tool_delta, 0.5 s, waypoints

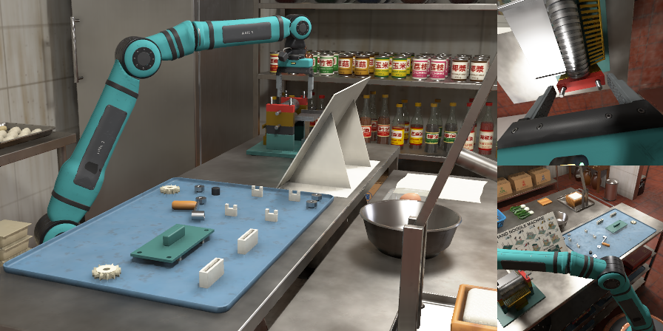R 157 317 2243, 0 100 0, -94 0 34, 96. Base. Camera 495, 0 25 97, 100 0 0

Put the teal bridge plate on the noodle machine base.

R601496444500501501490 B501499500
